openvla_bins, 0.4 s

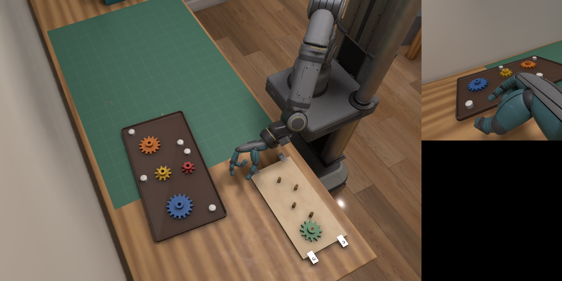R 86 96 1048, -25 97 5, -95 -25 18, 21, tips 13 16 105, 13 62 106, 5 37 62. Base. Camera 1010, -1 -56 -83

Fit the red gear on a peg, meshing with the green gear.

69 99 155 128 151 163 66 128 128 128 128 128 128 128 128 128 128 128 128
